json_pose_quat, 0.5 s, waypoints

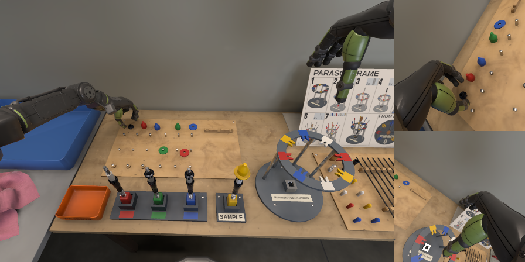R 423 -252 412, 0 0 -100, 100 0 0, 96, tips 15 -12 123, 21 106 124, 4 106 125, -13 107 122, -28 104 102. L 639 275 65, -2 -2 -100, -82 57 0, 37, tips 15 -21 125, 23 -73 126, 6 -73 126, -10 -40 66, -21 -39 60. Base. Head 0 49. Camera 102 0 619, 66 0 -75, 0 -100 0
{"right": {"position": [0.423, -0.252, 0.412], "rotation": [0.000, -0.707, -0.707, 0.001], "gripper": 0.096, "thumb": [0.015, -0.012, 0.123], "index": [0.021, 0.106, 0.124], "middle": [0.004, 0.106, 0.125], "ring": [-0.013, 0.107, 0.122], "little": [-0.028, 0.104, 0.102]}, "left": {"position": [0.639, 0.275, 0.065], "rotation": [0.011, 0.464, -0.886, 0.005], "gripper": 0.037, "thumb": [0.015, -0.021, 0.125], "index": [0.023, -0.073, 0.126], "middle": [0.006, -0.073, 0.126], "ring": [-0.010, -0.040, 0.066], "little": [-0.021, -0.039, 0.060]}, "base": [0.000, 0.000, 0.000], "head": [-0.001, 0.850]}

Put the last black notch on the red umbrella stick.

{"right": {"rotation": [0.000, -0.708, -0.707, 0.000]}, "left": {"position": [0.665, 0.290, 0.038], "rotation": [0.004, 0.490, -0.872, 0.001], "little": [-0.021, -0.040, 0.058]}}
